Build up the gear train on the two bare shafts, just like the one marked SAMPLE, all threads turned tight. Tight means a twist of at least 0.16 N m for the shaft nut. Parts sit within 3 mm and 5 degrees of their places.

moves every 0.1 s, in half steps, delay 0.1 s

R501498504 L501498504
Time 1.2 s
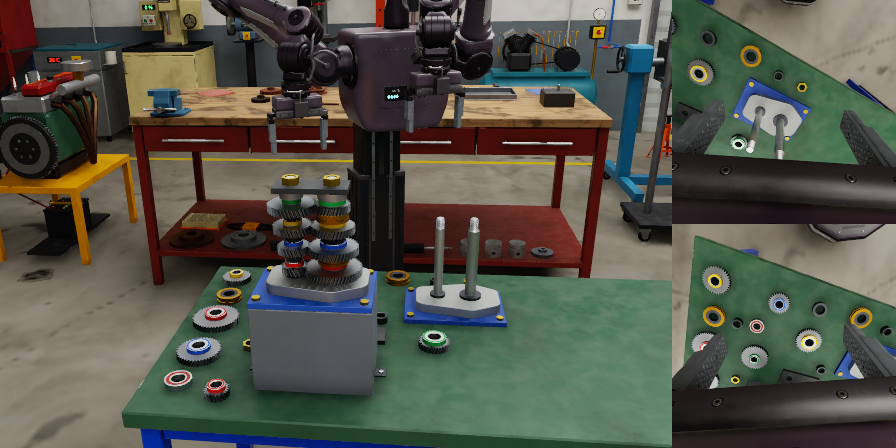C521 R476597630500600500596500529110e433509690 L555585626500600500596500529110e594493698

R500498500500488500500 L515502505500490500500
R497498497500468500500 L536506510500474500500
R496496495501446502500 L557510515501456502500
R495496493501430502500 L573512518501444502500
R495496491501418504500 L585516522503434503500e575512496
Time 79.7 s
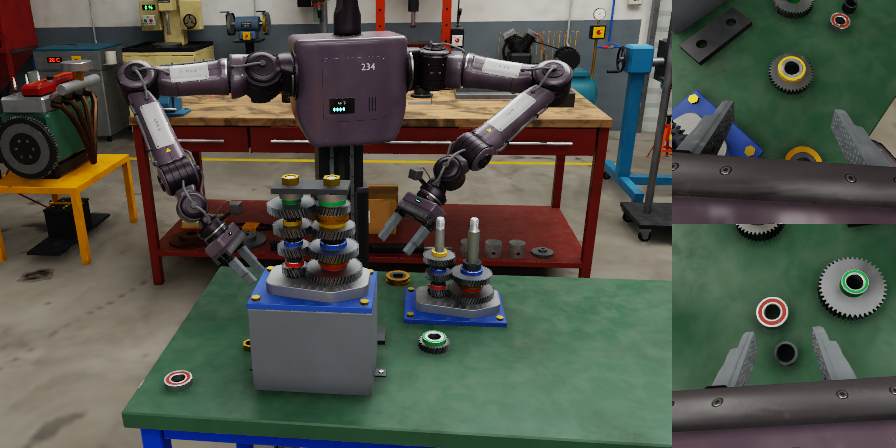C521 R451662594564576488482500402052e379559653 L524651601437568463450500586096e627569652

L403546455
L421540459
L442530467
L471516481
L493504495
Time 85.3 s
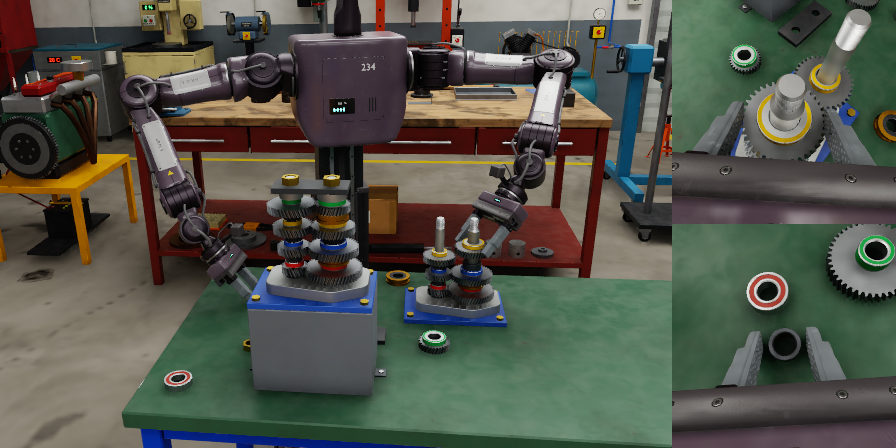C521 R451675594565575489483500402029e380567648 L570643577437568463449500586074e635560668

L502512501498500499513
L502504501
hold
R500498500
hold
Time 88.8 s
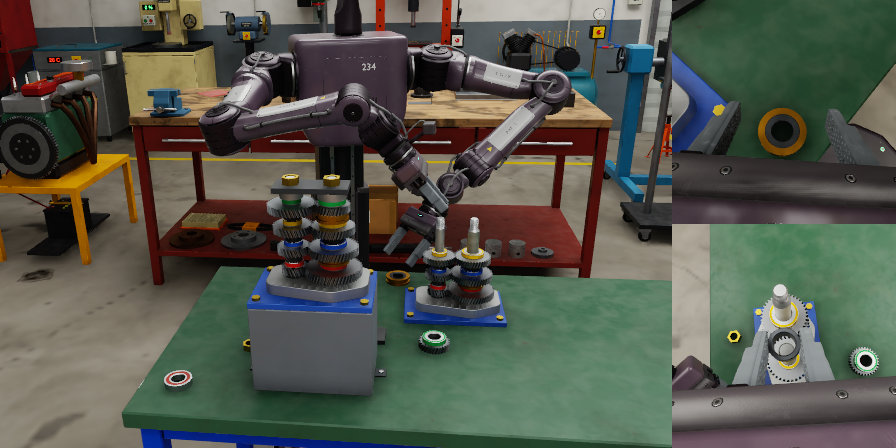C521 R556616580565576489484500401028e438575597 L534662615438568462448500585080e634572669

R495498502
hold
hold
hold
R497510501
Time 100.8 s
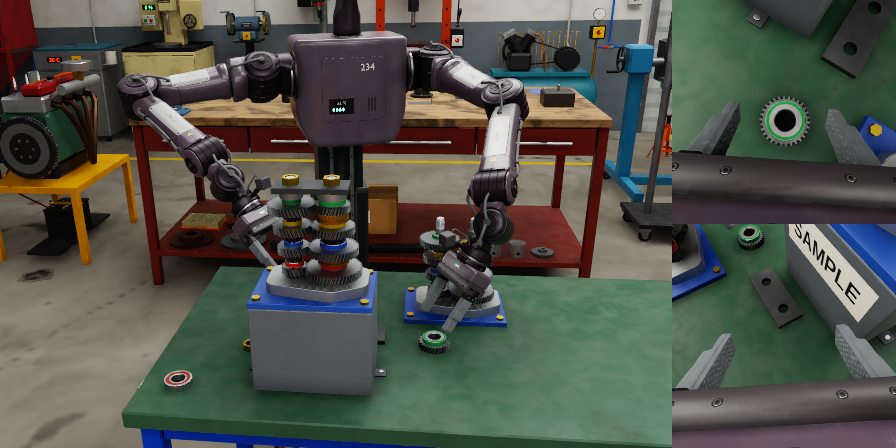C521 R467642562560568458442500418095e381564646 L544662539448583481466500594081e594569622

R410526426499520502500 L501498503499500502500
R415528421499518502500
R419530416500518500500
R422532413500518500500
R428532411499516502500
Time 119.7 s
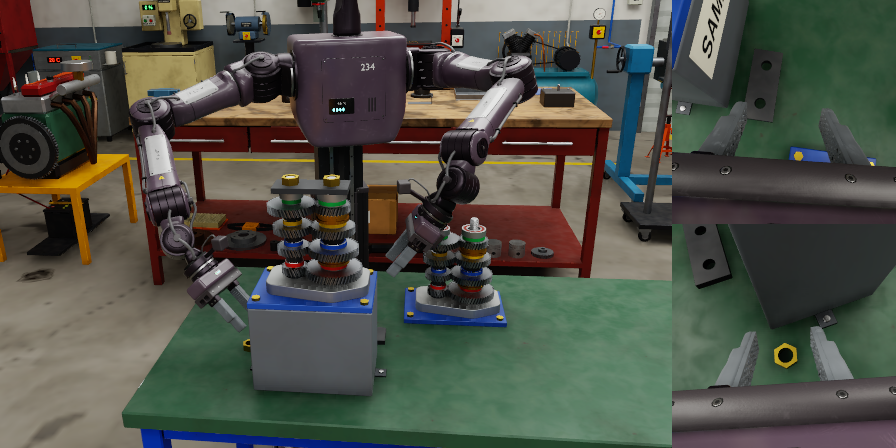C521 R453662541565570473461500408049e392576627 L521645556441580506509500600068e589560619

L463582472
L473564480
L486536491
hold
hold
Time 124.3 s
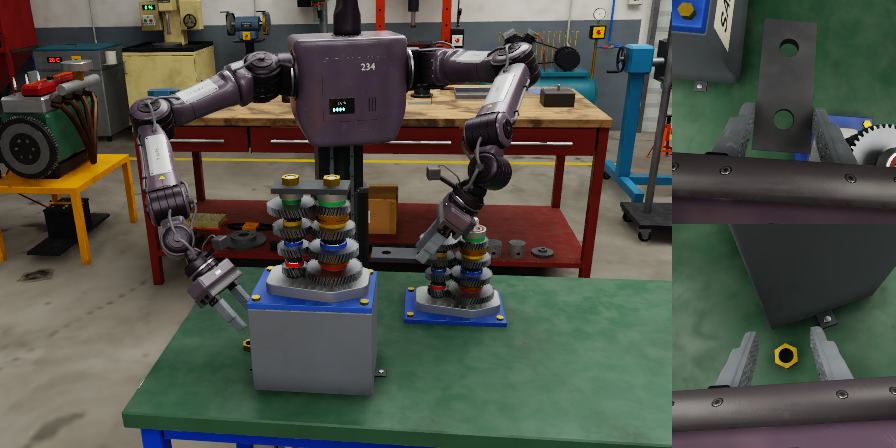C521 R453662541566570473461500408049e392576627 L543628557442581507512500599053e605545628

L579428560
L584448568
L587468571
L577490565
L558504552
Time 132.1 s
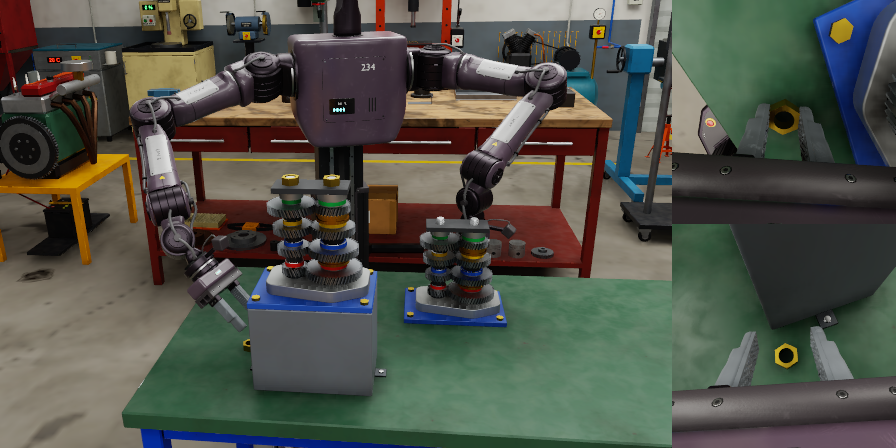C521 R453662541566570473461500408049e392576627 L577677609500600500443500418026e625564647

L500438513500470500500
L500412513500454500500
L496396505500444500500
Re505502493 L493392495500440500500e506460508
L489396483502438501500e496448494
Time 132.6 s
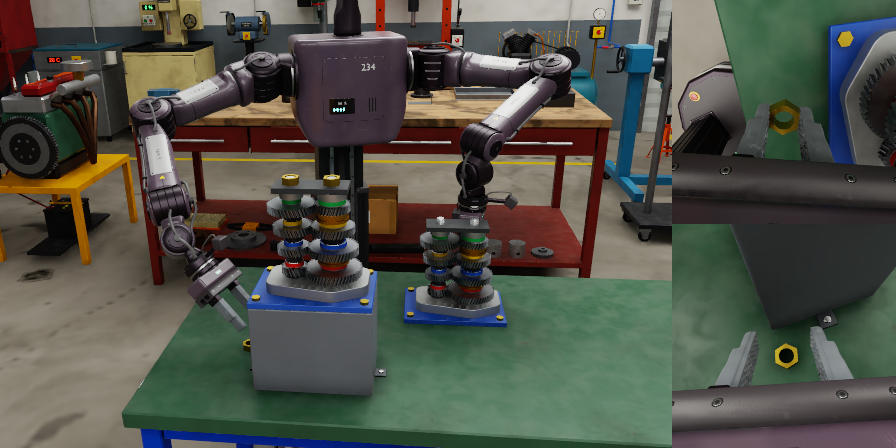C521 R453661541566570473461500408049e392576627 L576656610500600499478499402026e629556654

L486404474502438501500e485438482
L484410467502440501500e476426477
L486416461502440501500e465420473
L489422458500438500500e464428477
L491432454500438500500e465440479
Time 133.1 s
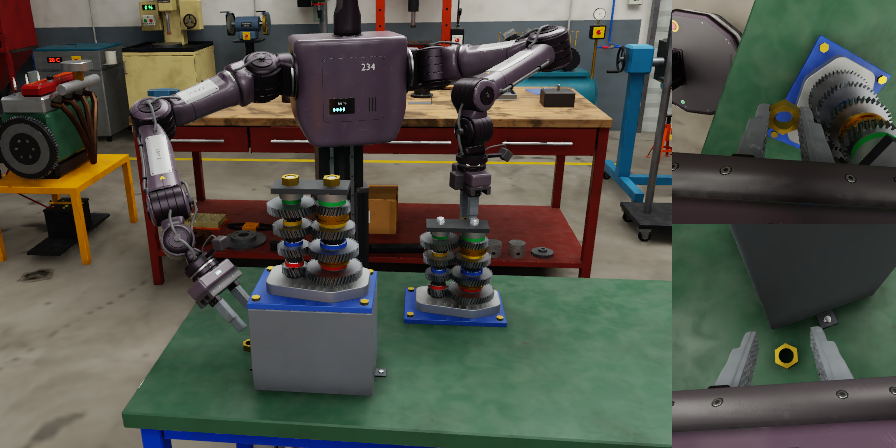C521 R453662541566570473461500408049e392576627 L573631601500600500536500407026e623537649

L493442453500438500500e466456477
L495454454500440500500e464462477
L498464453500440500500e466474475
L500476451500440500500e472492471
L504488453500442500500e475504468
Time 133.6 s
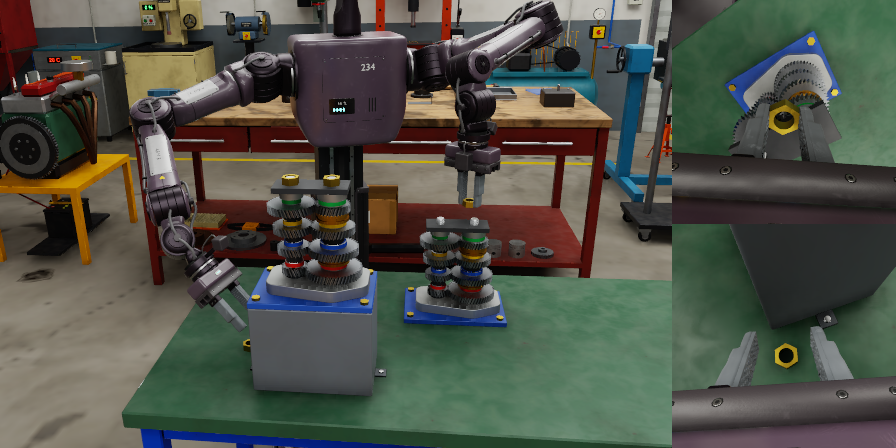C521 R453662541566570473461500408049e392576627 L571617587500600500582500443026e614528643

L506500458500450500500e478510471
L505508468497462501500e481512474
L502512484497478501500
L501510496
L503510503
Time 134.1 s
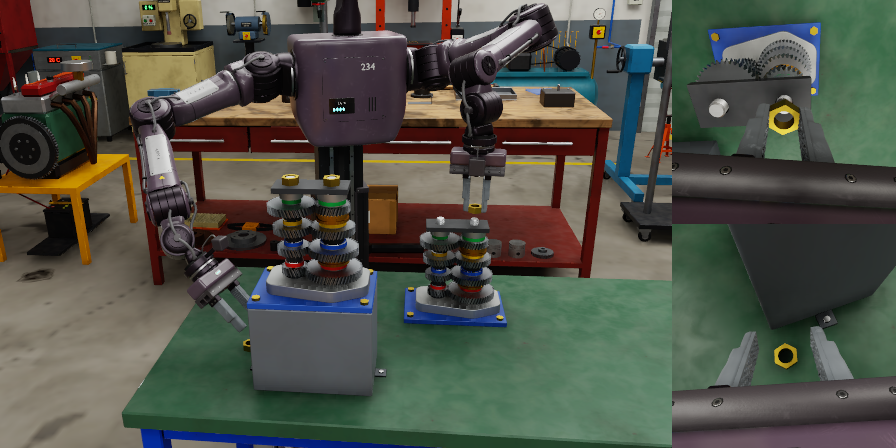C521 R453662541566570473461500408049e392576627 L571619578500600500597500475026e611530639

L502506505
L501504503
hold
hold
hold
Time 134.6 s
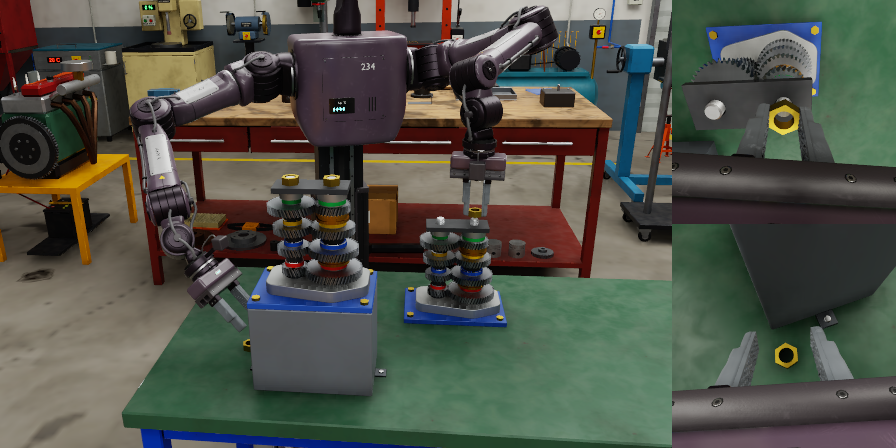C521 R453662541566570473461500408049e392576627 L571620578500600499597500475026e611531639

R503526503 L501502504
R502554505 L501506504
R502558505 L501510503
R501544503499500502460 L501510503
R501526503499500502460 L501510503
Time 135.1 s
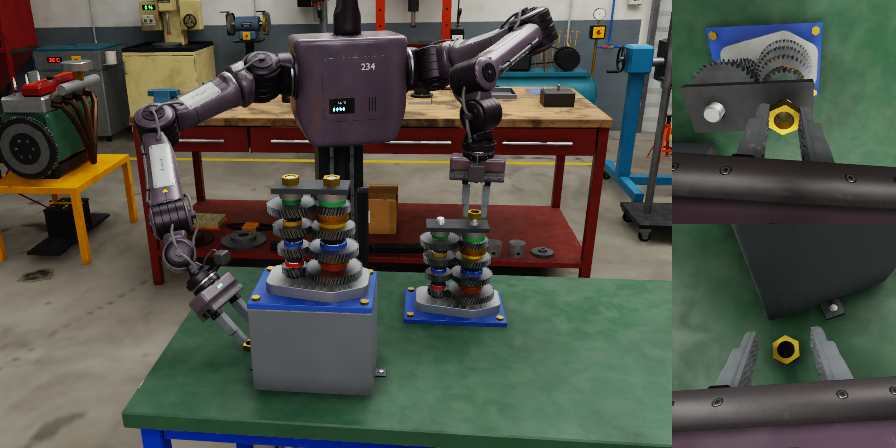C521 R454672541566571473462500408049e396581625 L571622578500600499597500475026e612532638

R501512503498500499460 L502510505500508500500
L503506503500548500500
R501498503500500500460 L501502503500590500500e485484495
R501496503500500500467 L501502503500608500500
L501502503500614500500
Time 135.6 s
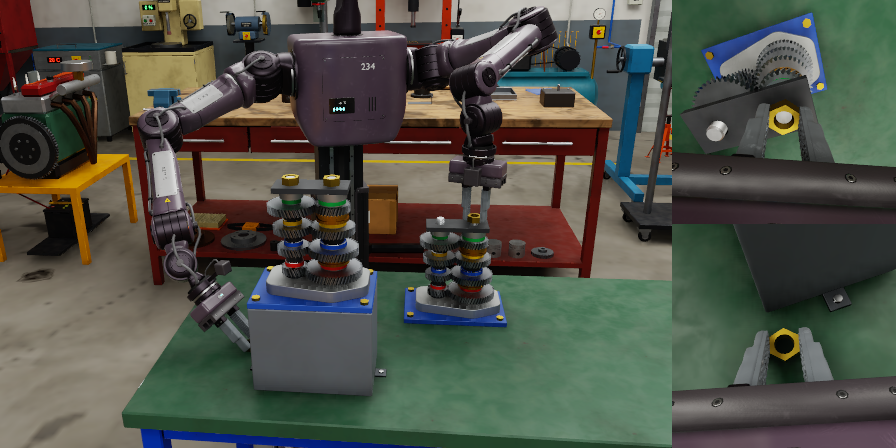C521 R453675541566570473462500408026e397582624 L571623578500600500576500435026e610529638

L501502503498614499500
L501502503498614499500
L501502503498614499500e492494497
L501502503498612499500e498506495
L501502503498612499500
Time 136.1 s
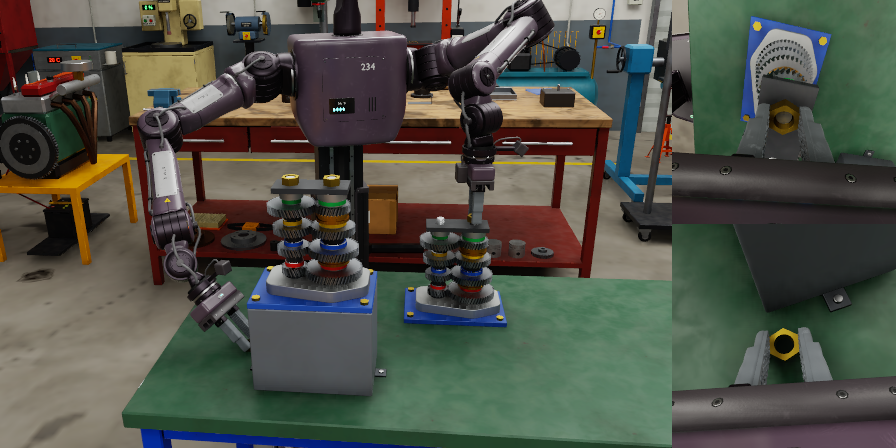C521 R453675541566570473462500408026e396582624 L572624578500600500478500402026e608527638

L501502503498614499500e498504495
L501502503498614499500
L501502503498612499500e499506496
L501502503498614499500
L501502503498614499500e499506496
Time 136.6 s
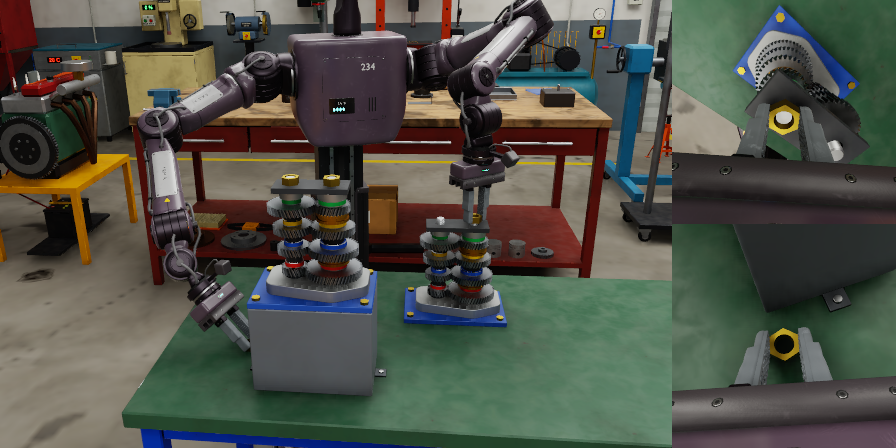C521 R453675541566570473462500408026e396582624 L571624578500600500404500473026e608526638

L501502503498614499500
L501502503499612502500e499506496
L501502503499612502500
L501502503498614499500e499508496
L501502503500614500500
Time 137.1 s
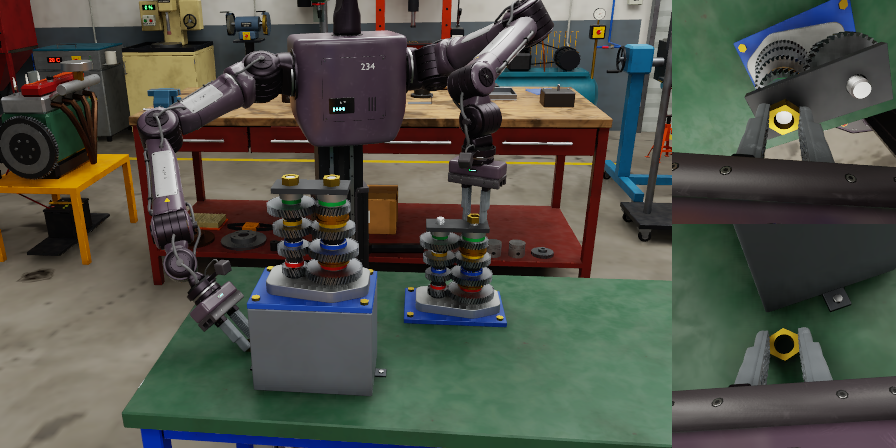C521 R453675541566570473462500408026e397582624 L571624578500600500423500564026e608526638

L501502504499612502500e499506496
L501502504499612502500
L501502504500612500500
L501502504500614500500
L501502504500606500500
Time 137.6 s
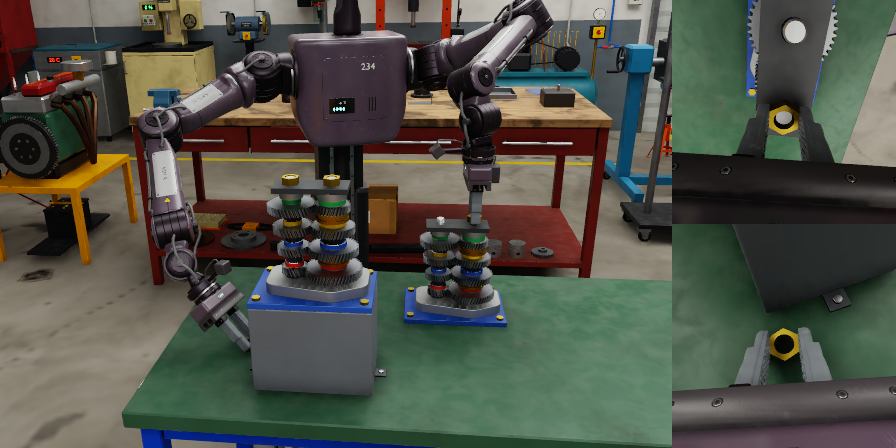C521 R453675541566570473462500408026e397582624 L571624578500600500531500595026e607524638

L501502504500564500500
L501502504500522500500
hold
hold
hold
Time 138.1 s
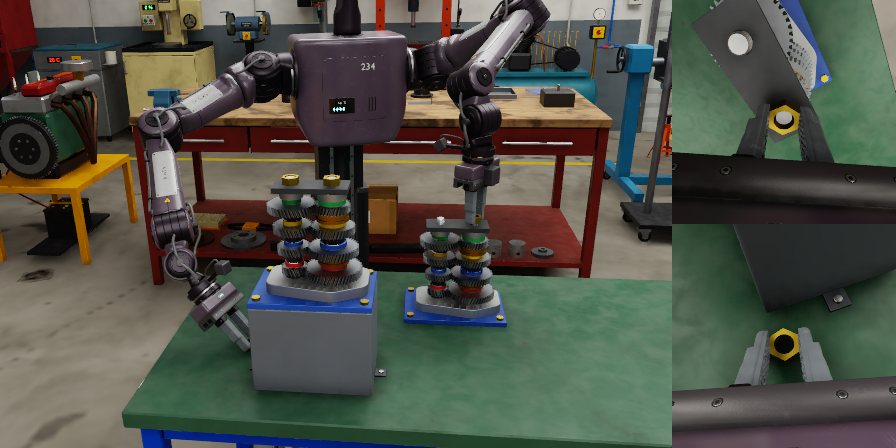C521 R453675541566570473462500408026e397582624 L571624578500600500565500576026e606522639

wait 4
L501502503500500500516
hold
hold
R501498503
hold
hold
L501498504500472500500
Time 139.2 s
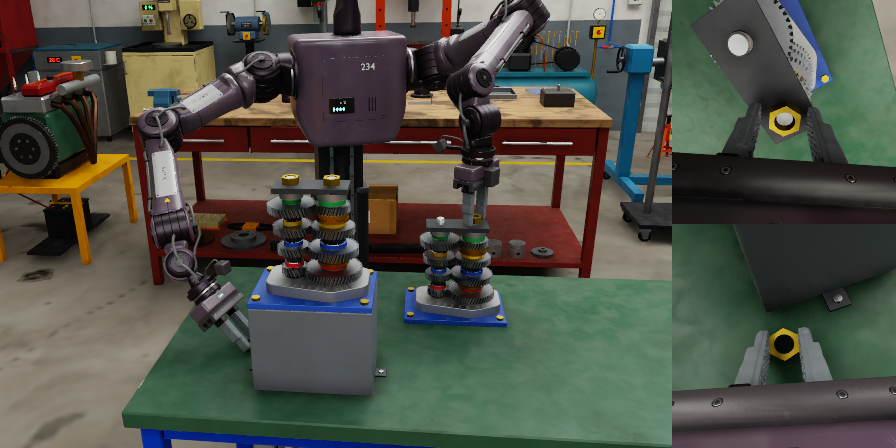C521 R453675541566570473462500408026e396582624 L571624578500600500566500576042e605522638

L501498503499426502500
L502498501499396502500
L503500503500388500500
L503500503500386500500
L501498503500386500500e505520493
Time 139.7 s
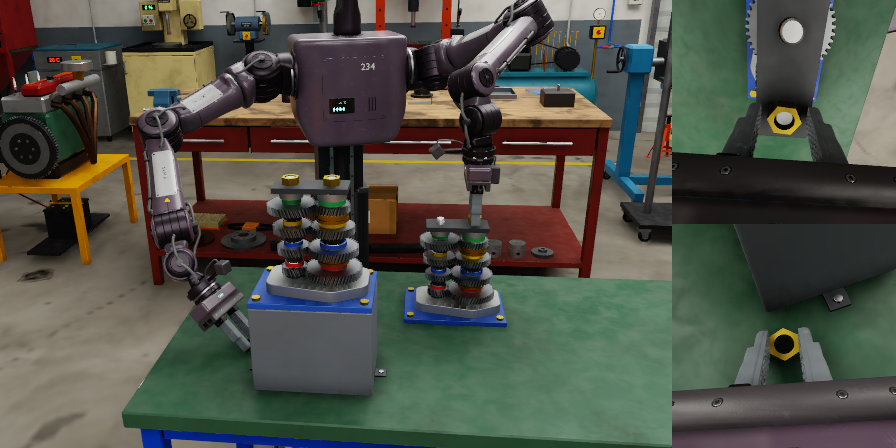C521 R453675541566570473462500408026e396582624 L571624578500600500491500600042e609529638

L501498503500386500500
L501498503500386500500
L501500503499386502500
L501500503499386502500e501512496
L503500503500386500500e493498495
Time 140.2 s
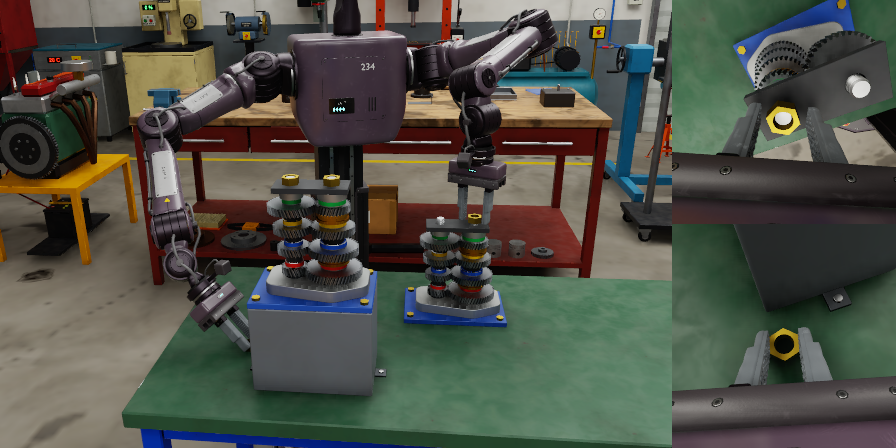C521 R453675541566570473462500408026e396582624 L571624578500600500412500548042e612533638

L501498504500388500500
L501498504500386500500e495498496
L501500503500386500500
L501498503500386500500e492498493
L501500503500386500500e495500496
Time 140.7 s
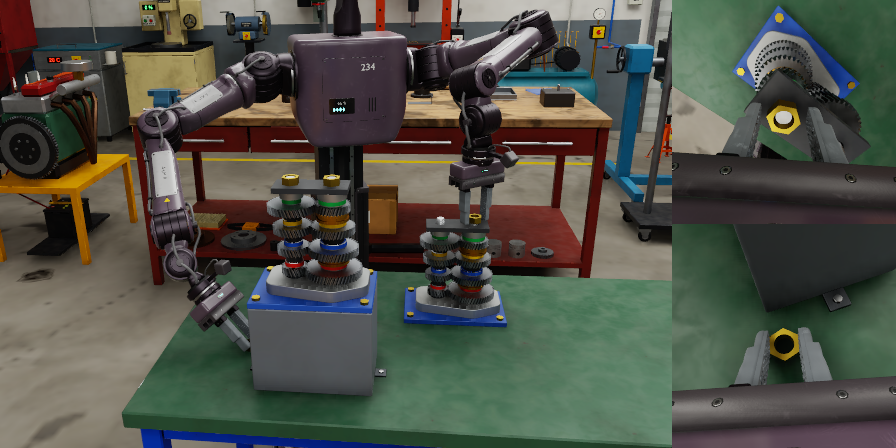C521 R453675541566570473462500408026e396582624 L571624578500600500423500436042e611533638

L501498503500386500500e495500496
L503500503499386502500e497500497
L501498503499386502500
L501500504500386500500e494500494
L501500503502386501500
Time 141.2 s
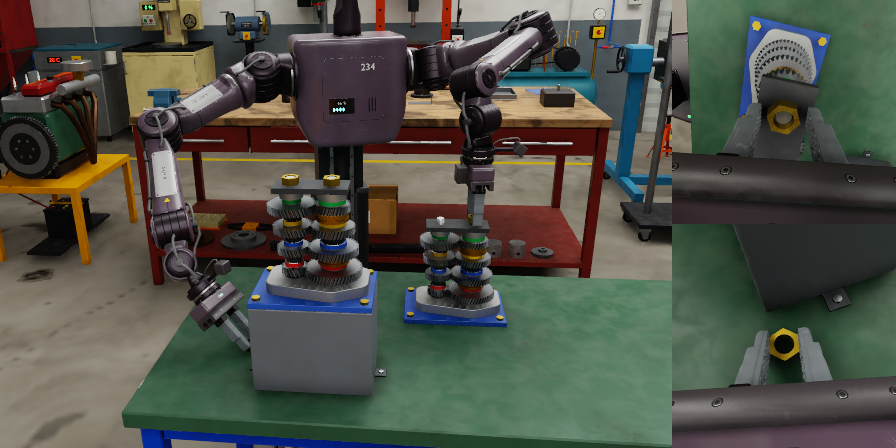C521 R453675541566570473462500408026e396582624 L571624578500600499522499402042e612533638

L501498503500386500500e493498495
L503500503500386500460e495498496
L501498503499386502460e495498496
L501498503499412502460e493496495
L501498503500458500500
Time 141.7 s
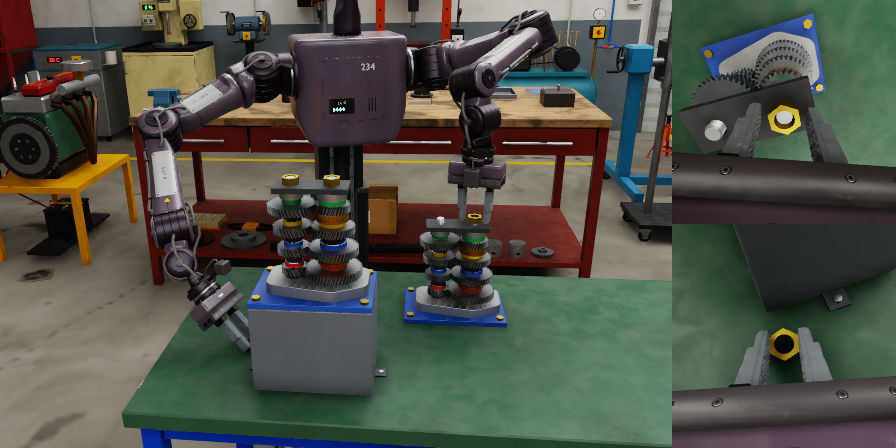C521 R453675541566570473462500408026e396582624 L571624578500600500596500472042e611533638

hold
L501500503500500500468
L501500504
hold
hold
L501500504500548500500
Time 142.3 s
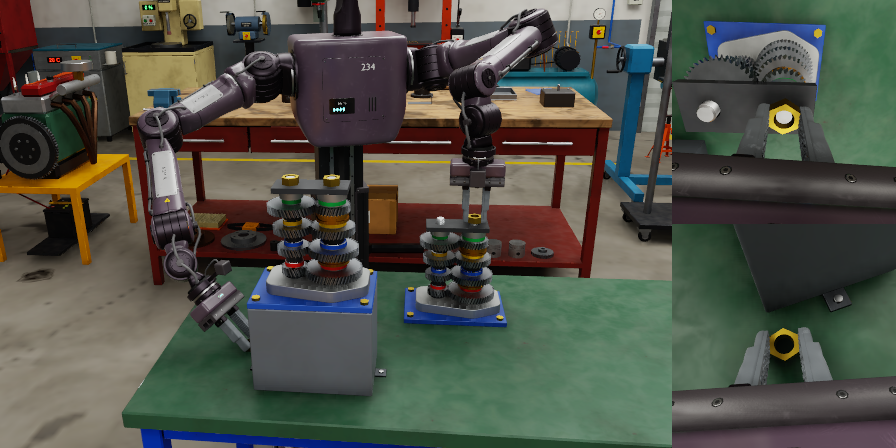C521 R453675541566570473462500408026e396582624 L571624578500600500598500482026e611532638

L501500504500598500500e488484498
L501500504500614500500
L501500504500614500500
L501500504500614500500e484480497
L501500503500614500500e489490496
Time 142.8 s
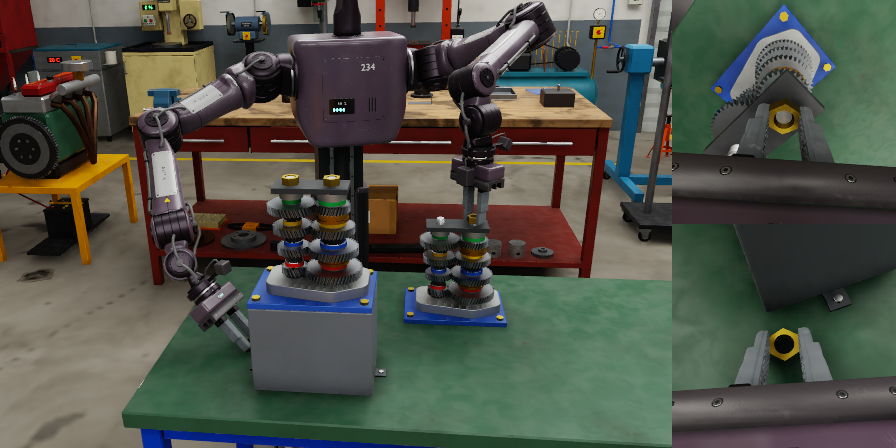C521 R453675541566570473462500408026e396582625 L571624578500600500536500407026e609527638

L501500503500614500500
L501500503500614500500e498504495
L501500503500614500500
R501498503 L501500503500614500500e498504495
L501500503498614499500
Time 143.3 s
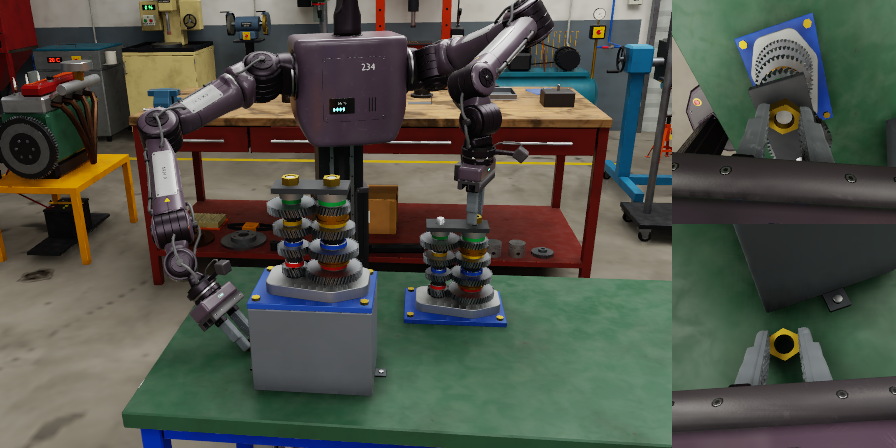C521 R453675541566570473462500408026e396582624 L571624578500600500434500425026e608527638

L501500503498612499500e498504495
L501500503500614500500e501508496
L501500503500614500500e499506496
L501500503498614499500e498504495
L499500502500614500500e497502497
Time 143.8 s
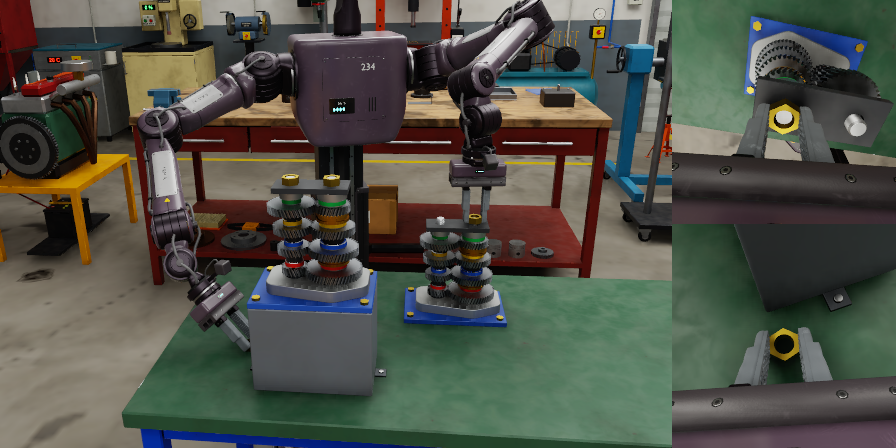C521 R453675541566570473462500408026e396582624 L571624578500600500403500524026e609527638

L499500502500614500500e495502496
L499500502499616502500e497502497
L499500502500614500500e498502495
L499500502498614499500e498502495
L499500502499614502500e497502497
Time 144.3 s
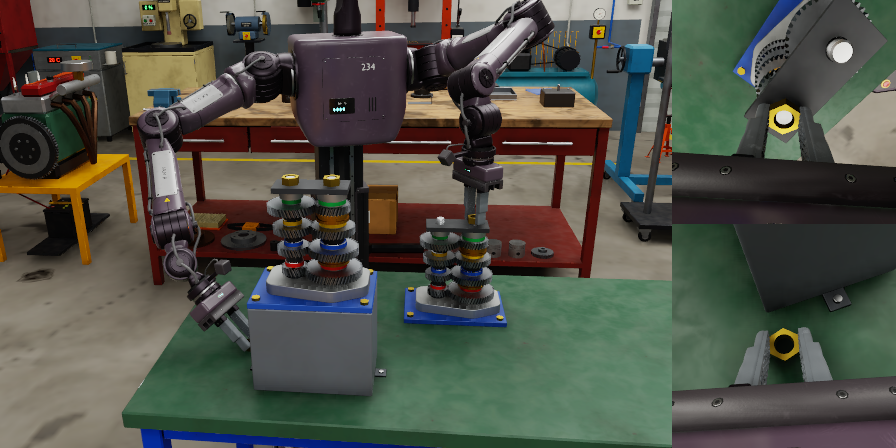C521 R453675541566570473462500408026e396582624 L572624578500600500476500597026e608527638

L499500502500614500500e497502497
L499500502500614500500
L499500504499606502516
L499500504499566502500
L499500504500524500500
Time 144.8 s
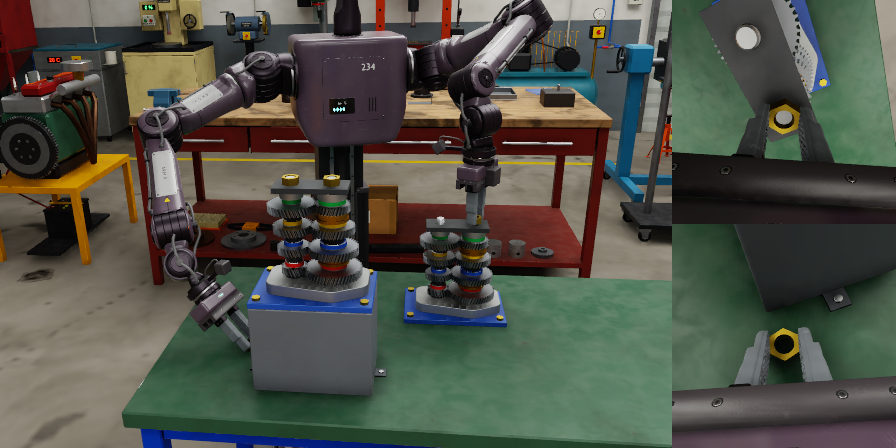C521 R453675541566570473462500408026e396582625 L572624578500600500564500577026e607525638

hold
hold
hold
hold
hold
hold
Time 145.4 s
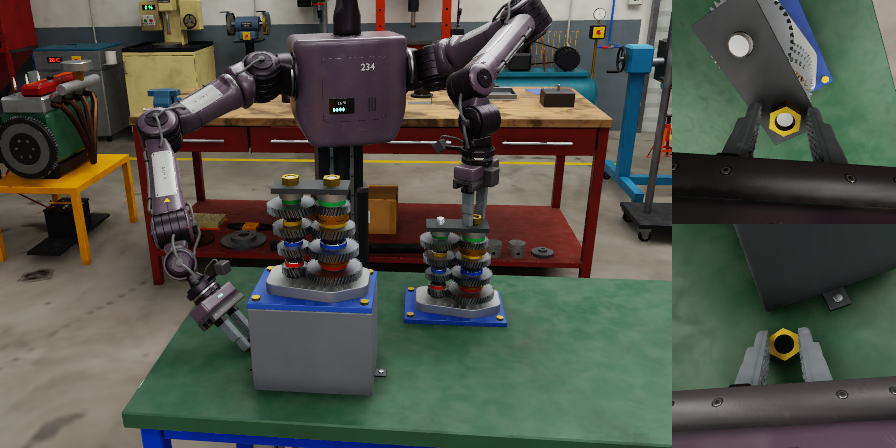C521 R453675541566570473462500408026e396582625 L571624578500600500565500576042e607525638

L504498501500452500500
L504496501500402500500
L503498503500386500500
L503500503499386502500
L503500503499386502500e508520496
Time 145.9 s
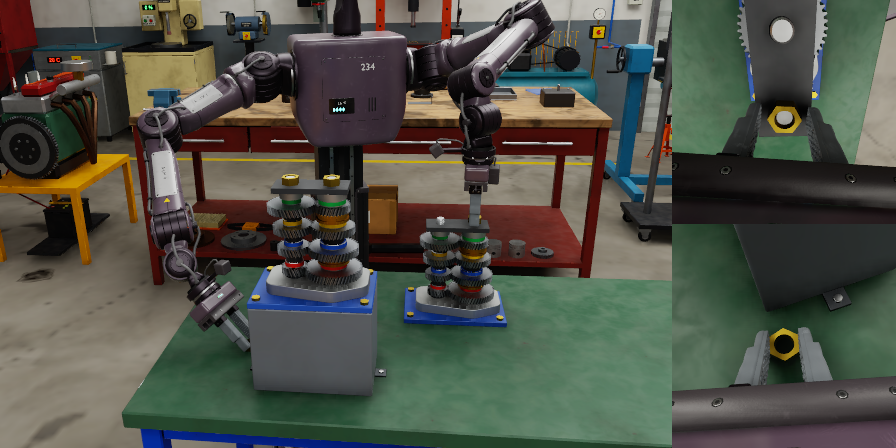C521 R453675541566570473462500408026e396582625 L571624578500600500502500600042e610530638

L503498503500388500500
L501498503500386500500
L501498503500386500500e501510496
L501500503500386500500e496502494
L501498503500386500500e496502494
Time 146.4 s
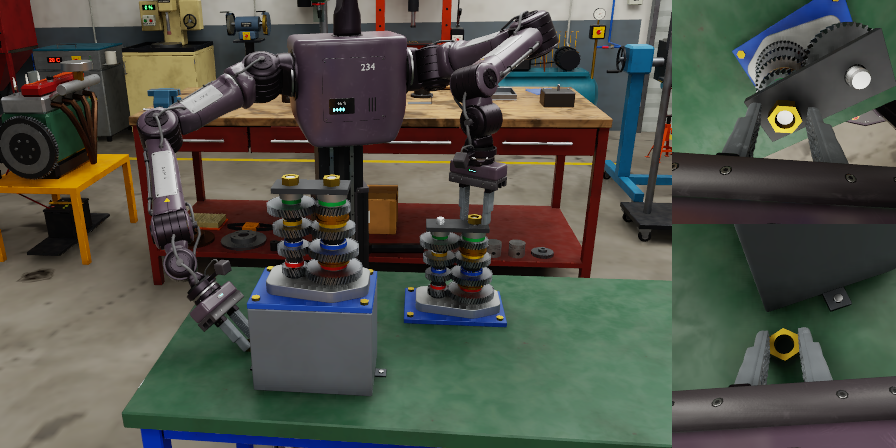C521 R453675541566570473462500408026e396582625 L572624578500600500412500548042e611533638

L501500504500386500500e495500496
L501500504500386500500
L501498503500388500500e495500496
L501498503499386502500e495498496
L501498503500386500500e495496496
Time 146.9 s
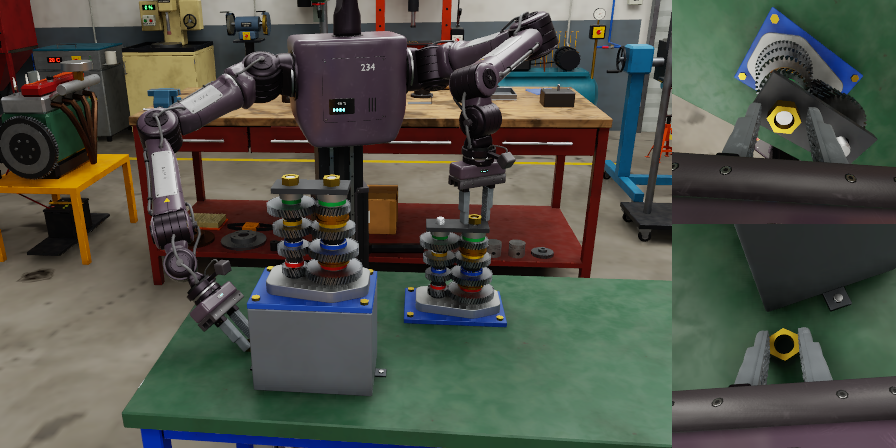C521 R453675541566570473462500408026e396582625 L572624578500600500417500444042e612533638

L503500503500386500500e496502494
L501500503500386500500e496502494
L501500503500386500500e495500496
L501498503500386500500e499504497
L501498503499386502500e497500497
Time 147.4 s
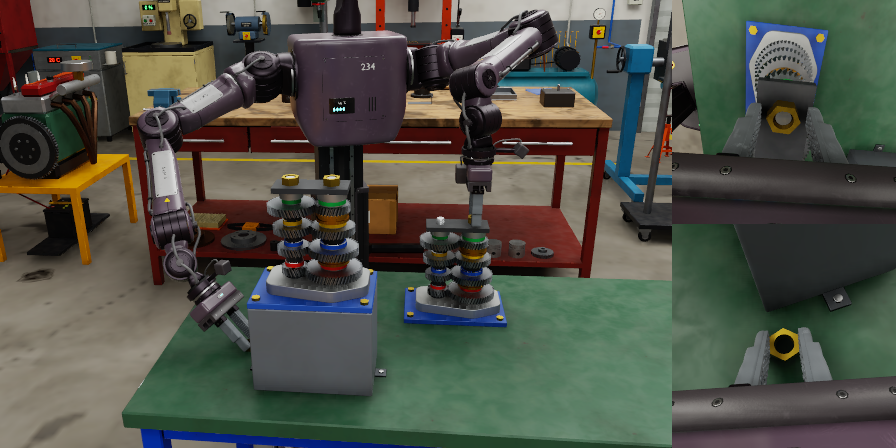C521 R453675541566570473462500408026e396582625 L572624578500600500500500400042e611533638

L503500503499386502500
L502500505500386500460e492500493
L501500503502388501460e493498495
L499498502499396502460e494502494
L501498503500434500500
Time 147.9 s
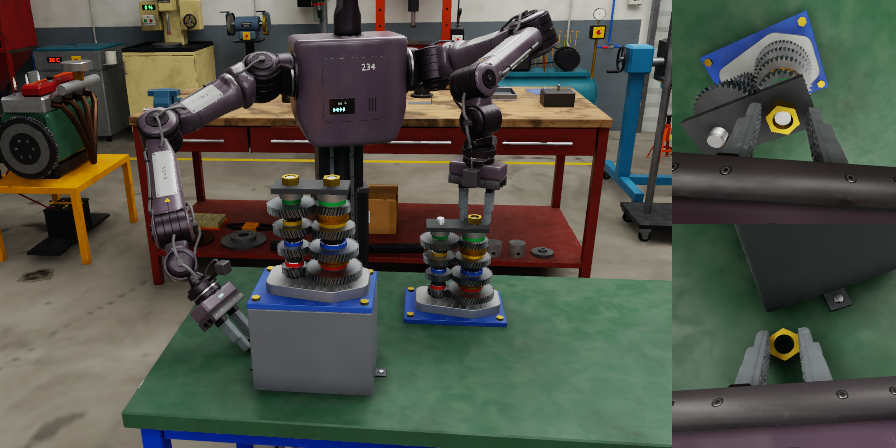C521 R453675541566570473462500408026e396582625 L571624578500600500593500463042e611533638

L503498503500476500500
L503500503500496500465
L503500503
hold
hold
hold
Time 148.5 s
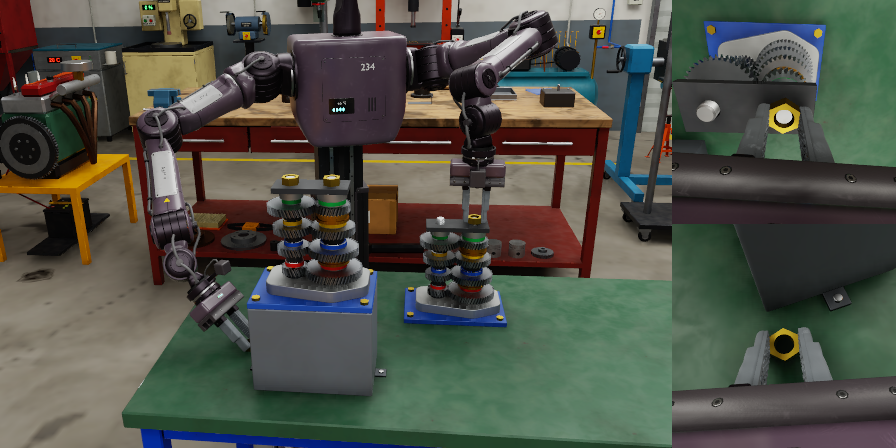C521 R453675541566570473462500408026e396582625 L571624578500600500598500482026e611533637

hold
L503500503500550500500
L503500503500598500500e488480498
L503500503500612500500
L503500503500614500500
L503500503500614500500e484478498
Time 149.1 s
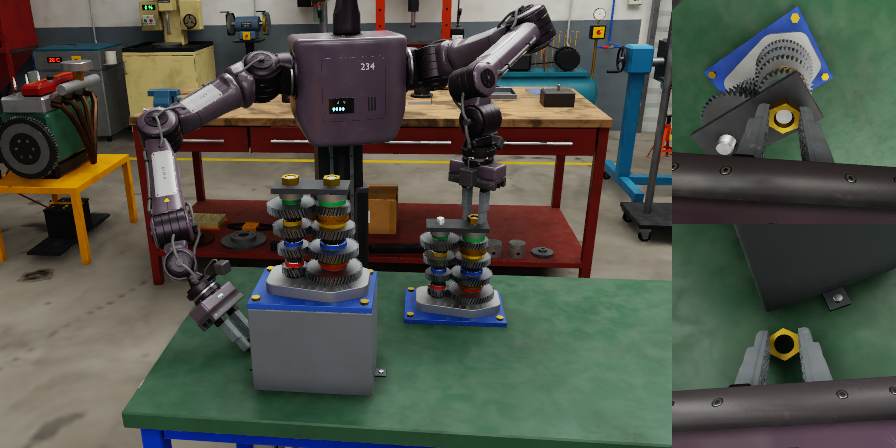C521 R453675541566570473462500408026e396582624 L571624578500600500556500417026e610529638

L503500503500614500500e486484497
L503500503500614500500
L504500501500614500500e497502497
L504500501500614500500
L504500501498614499500e499508496
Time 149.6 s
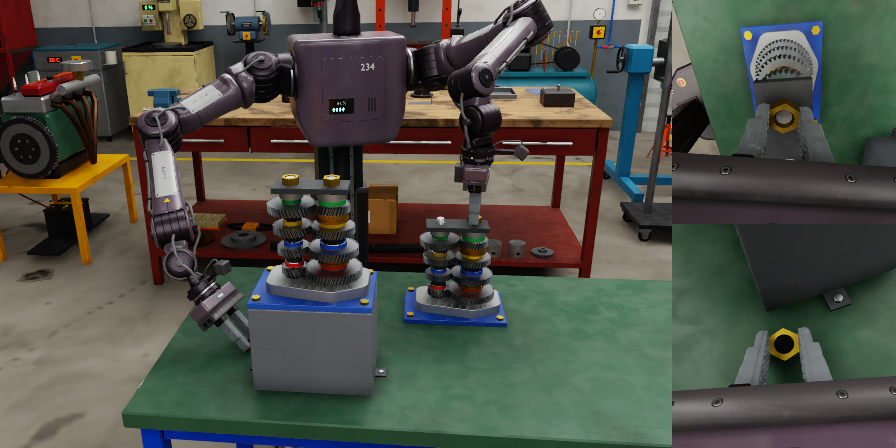C521 R453675541566570473462500408026e396582625 L571624578500600500452500412026e608527638

L504500501498614499500
L504500501500614500500e498508493
L504500501498614499500
L504500501498614499500e497502497
L504500501498616499500
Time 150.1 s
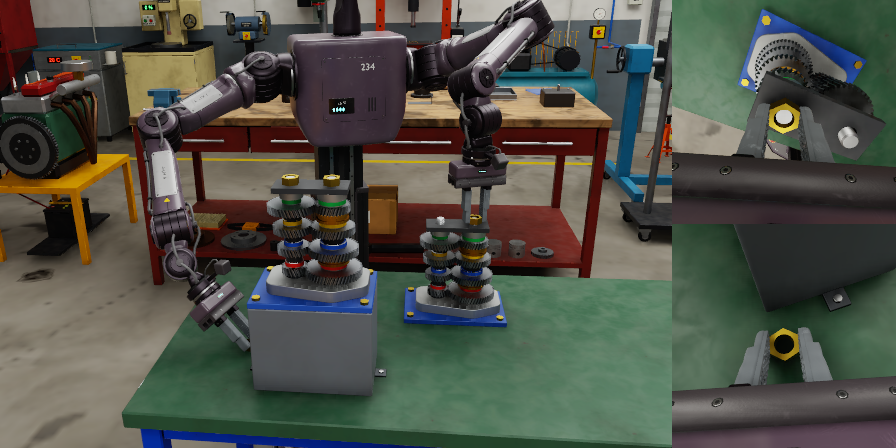C521 R453675541566570473462500408026e396582624 L571624578500600500400500502026e608527638

L502500501500614500500e498504495
L502500501500614500500
L502500501497614501500e498504495
L502500501498614499500
L502500501500614500500e498504495
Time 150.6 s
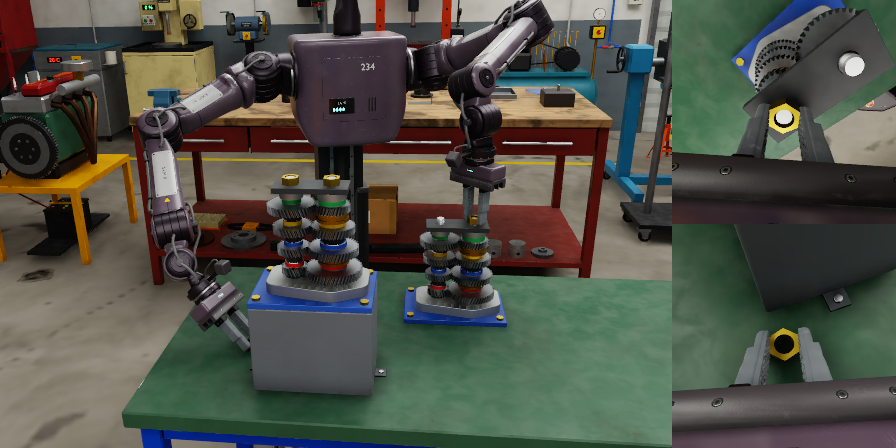C521 R453675541566570473462500408026e396582624 L572624578500600500456500590026e608526638

L502500501500614500500
L501500503499614502500
L501500503500616500500
L501500503500608500516
L501500503499566502500
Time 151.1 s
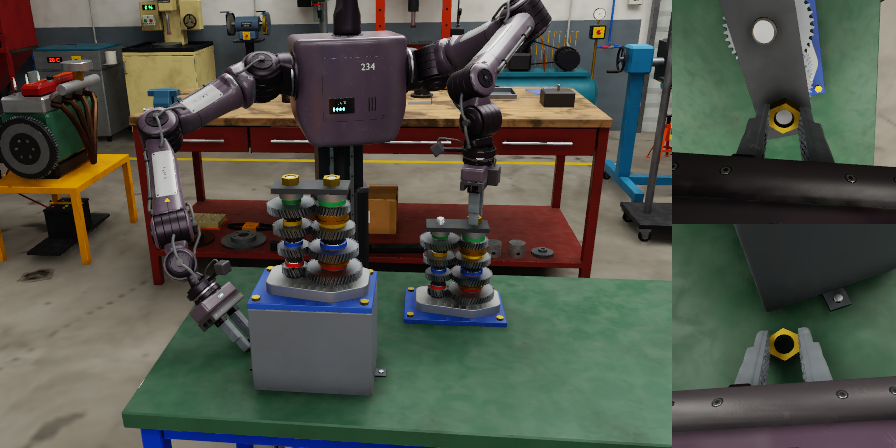C521 R453675541566570473462500408026e396582624 L572624578500600500558500582026e606523638

hold
hold
L501500503500500500500
hold
hold
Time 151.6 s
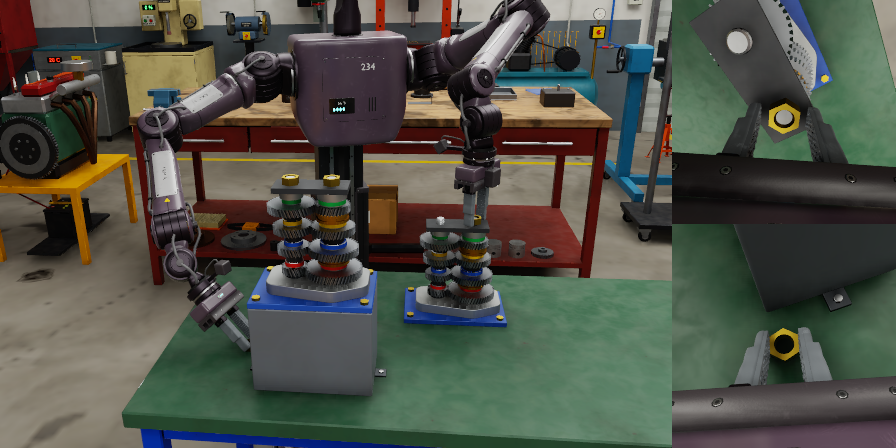C521 R453675541566570473462500408026e396582624 L572624578500600500565500576042e605523638

hold
L501498504500454500500
L501498504500406500500
L501498503499392502500
L501500503499392502500
L501500503500390500500
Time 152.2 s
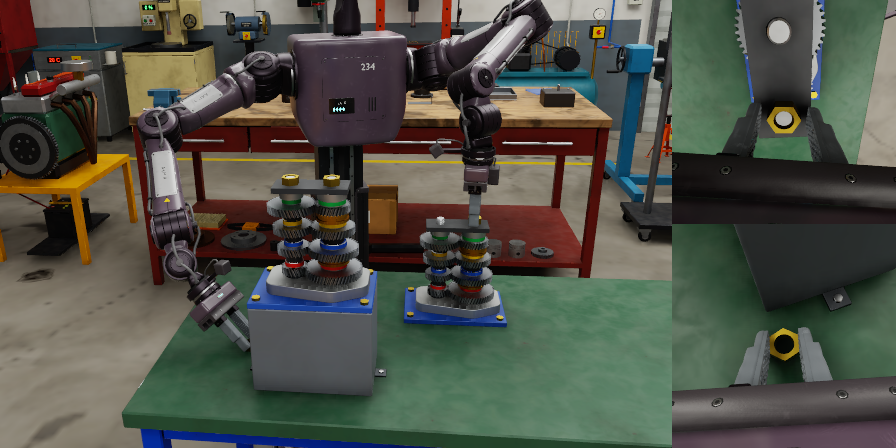C521 R453675541566570473462500408026e396582625 L571624578500600500505500600042e609528638

L501498503500390500500
L501498503500390500500e504518495
L501500503500390500500
L501498503500392500500
L502500505500392500500e499508496
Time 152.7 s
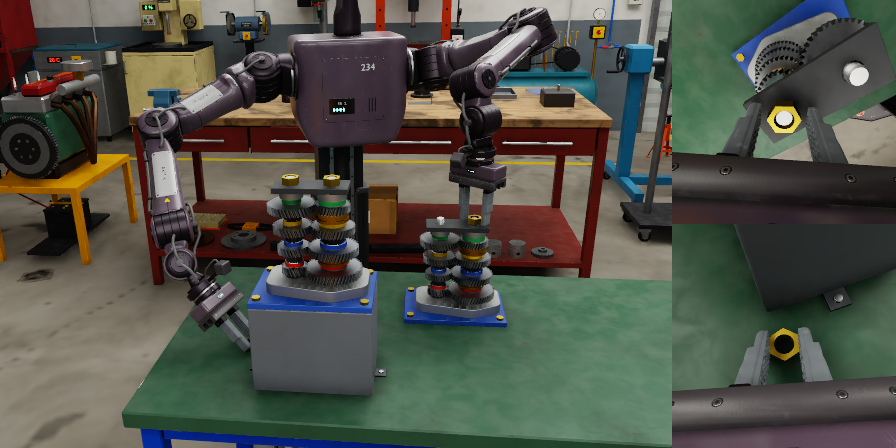C521 R453675541566570473462500408026e396582625 L571624578500600500416500554042e612534638

L503500503500390500500e495498496
L499498502500390500500e496502494
L501498503500390500500e497500497
L501500503500390500500
L501500503500392500500e493498495
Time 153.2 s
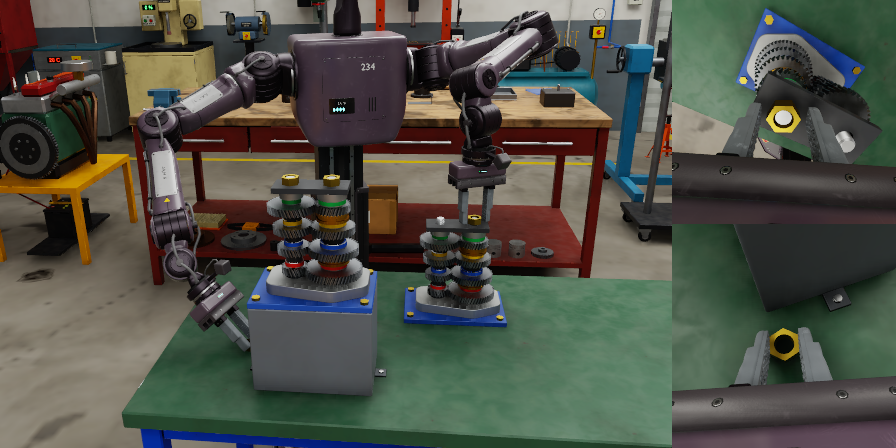C521 R453675541566570473462500408026e396582625 L571624578500600500411500454042e612534637

L501500503500392500500
L501498504500390500500e495498496
L502498505500390500460e495496496
L501498503500392500460e499502497
L501500503499398502460e495498496
